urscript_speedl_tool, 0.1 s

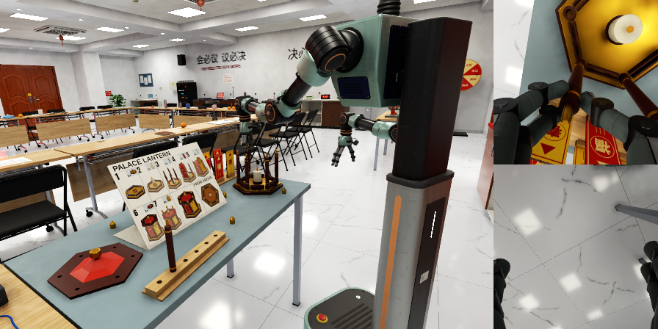R 524 421 1463, 0 100 0, -86 0 -50, 126, tips 0 -75 146, 12 74 147, -12 74 147. L -7 316 1390, 4 100 8, -31 9 -94, 4, tips 0 11 144, 12 -15 145, -12 -7 145. Base. Camera 1249, -1 28 96, 100 3 0

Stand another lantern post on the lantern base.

speedl(in_tool([0.000, 0.000, 0.000, 0.00, 0.00, 0.00]), a=5) # right
rq_move(0) # right
set_thumb([0.000, 0.000, 0.000]) # right
set_index([0.000, 0.000, 0.000]) # right
set_middle([0.000, 0.000, 0.000]) # right
speedl(in_tool([-0.004, 0.004, 0.007, 0.00, 0.00, 0.00]), a=5) # left
rq_move(255) # left
set_thumb([0.000, 0.000, 0.000]) # left
set_index([0.000, 0.010, -0.010]) # left
set_middle([0.000, 0.000, 0.000]) # left
set_base([0.000, 0.000, 0.00])
